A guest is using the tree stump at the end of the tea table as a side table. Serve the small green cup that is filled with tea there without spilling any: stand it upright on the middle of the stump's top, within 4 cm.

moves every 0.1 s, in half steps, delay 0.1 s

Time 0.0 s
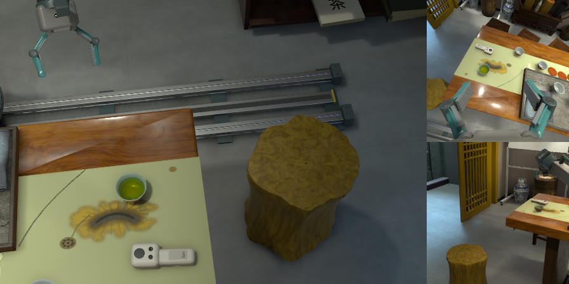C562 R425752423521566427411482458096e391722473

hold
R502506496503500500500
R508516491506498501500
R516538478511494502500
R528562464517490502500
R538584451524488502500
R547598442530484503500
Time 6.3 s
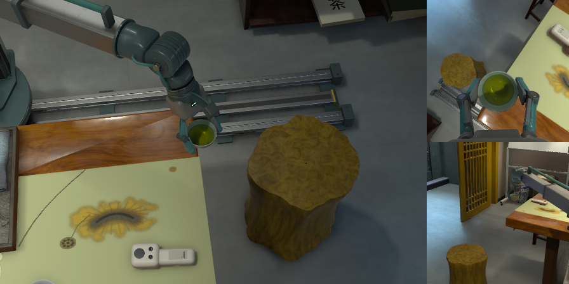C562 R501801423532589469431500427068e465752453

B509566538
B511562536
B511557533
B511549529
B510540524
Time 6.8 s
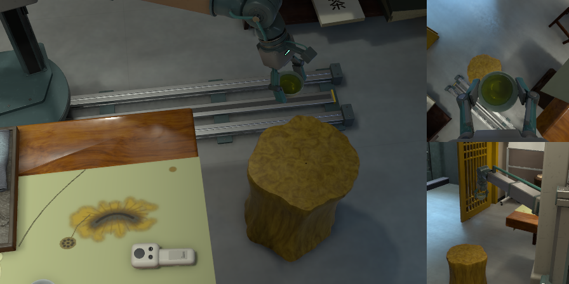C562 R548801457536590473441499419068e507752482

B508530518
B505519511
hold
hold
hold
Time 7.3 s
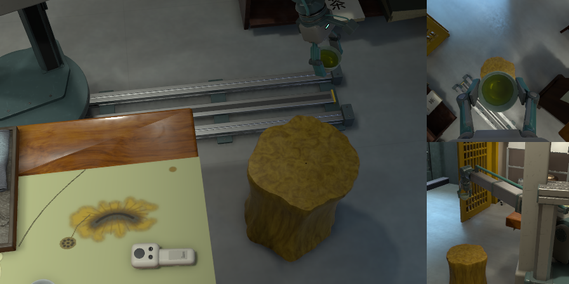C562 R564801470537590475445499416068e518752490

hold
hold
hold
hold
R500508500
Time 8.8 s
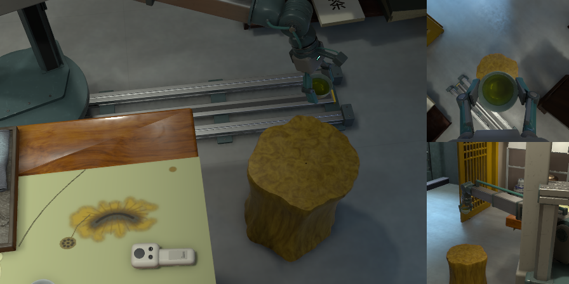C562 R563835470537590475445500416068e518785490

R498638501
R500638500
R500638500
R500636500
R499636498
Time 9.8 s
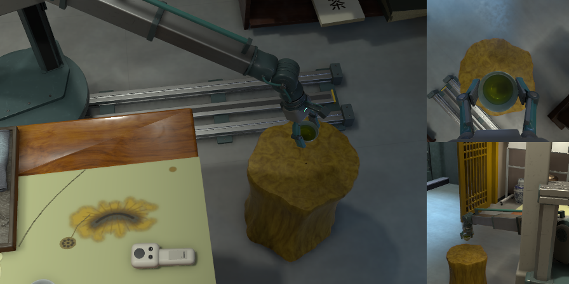C562 R563892470537589475445500416068e519836490

R500596500
R500570500
R500546500
R498524501
hold
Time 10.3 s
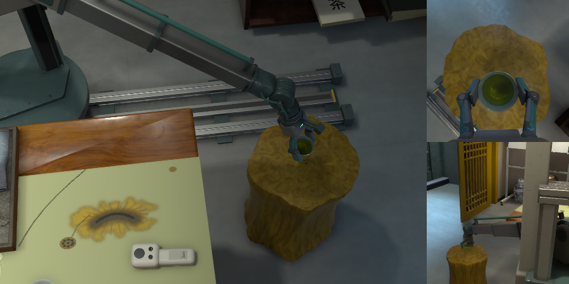C562 R563909470537589475445500416068e519849489

R500502500
hold
hold
R502504499
R506510498
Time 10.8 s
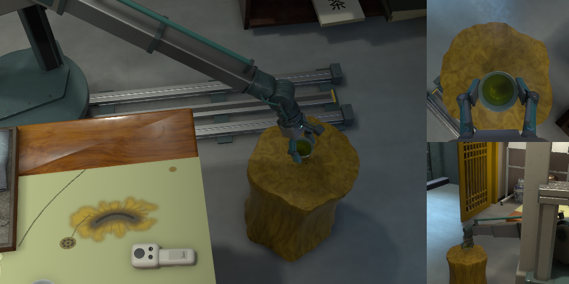C562 R563910470537590475445500416068e520850489

R510524497500502500500
R516534498
R516540498
R513538498
R507532500502500499500
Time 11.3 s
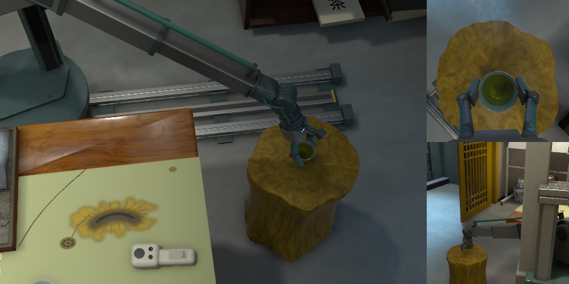C562 R566916469537590475444500417068e523856489

R504524499
R503516500
R502512499
R500508500
hold
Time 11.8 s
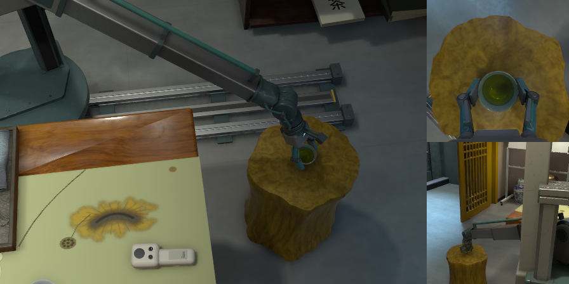C562 R566920469538589476444501417068e523859489

hold
R500506500500500500528
hold
hold
hold
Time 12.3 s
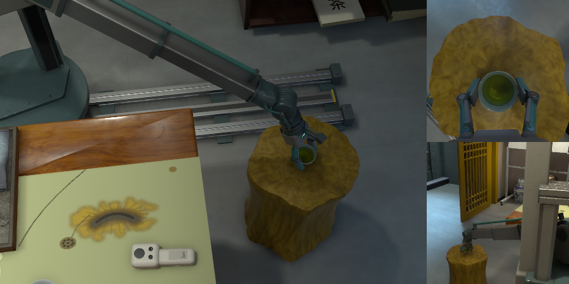C562 R566920469538589476444501417072e523860489

hold
hold
hold
hold
R498496501
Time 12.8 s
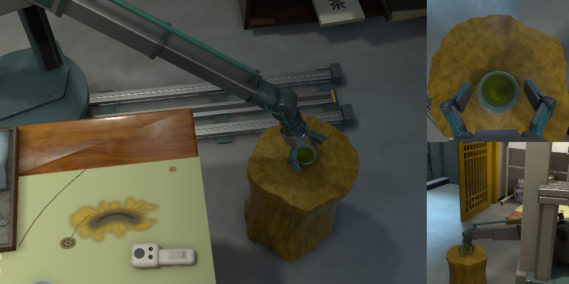C562 R566921469538589476444501417096e523860489

R494486505
R487468510
R476444515
R468422521
R461406527
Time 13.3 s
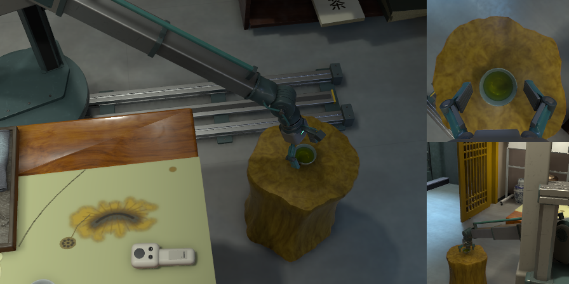C562 R564915471538589476444501417096e519852490

R457400530
R459400529
R464416525
R473436518
R483460510
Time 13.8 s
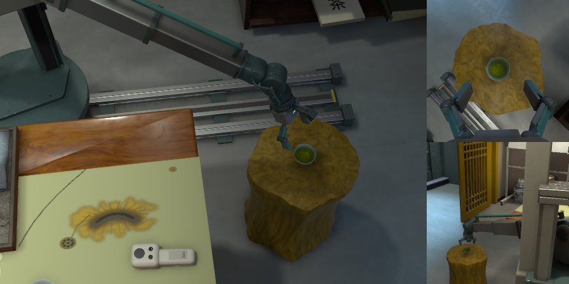C562 R556895476538589476445501417096e511835496

hold
R497492502
hold
hold
hold
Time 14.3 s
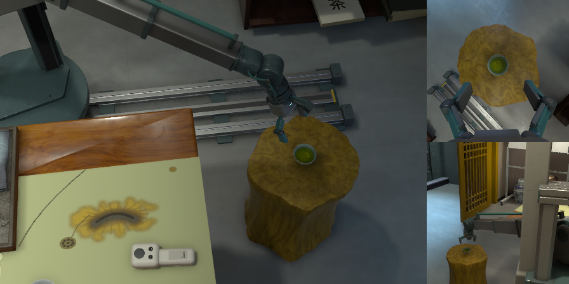C562 R554892477538589476444501417096e510833496

hold
hold
hold
hold
hold
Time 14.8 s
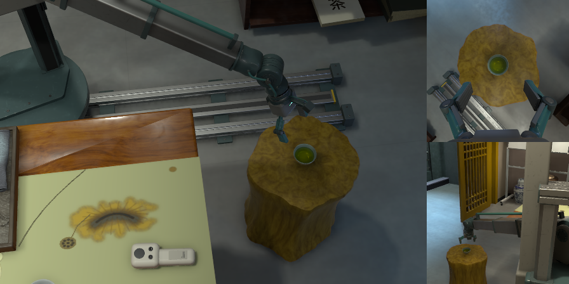C562 R554892477538589476444501417096e510833496

hold
hold
hold
hold
hold
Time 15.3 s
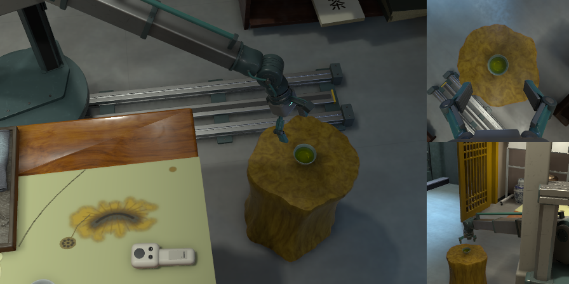C562 R554892477538589476444501417096e510833496

hold
hold
hold
hold
hold
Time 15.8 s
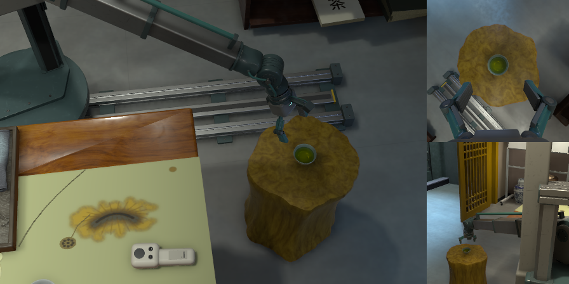C562 R554892477538589476444501417096e510833496

done
